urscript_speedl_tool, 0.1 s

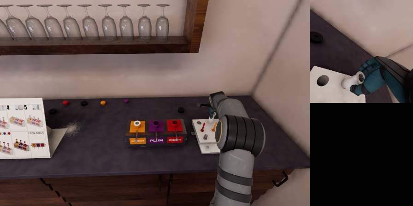R 330 562 599, 9 100 2, 46 -6 88, 43, tips 13 12 104, 18 67 105, 3 67 105. Base. Camera 662, 0 63 78, 100 0 0

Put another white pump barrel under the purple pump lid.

speedl(in_tool([-0.003, 0.002, -0.001, 0.00, 0.00, 0.00]), a=5)
rq_move(138)
set_thumb([0.000, 0.026, 0.000])
set_index([0.000, -0.026, 0.000])
set_middle([0.000, -0.027, 0.001])
set_base([0.000, 0.000, 0.00])
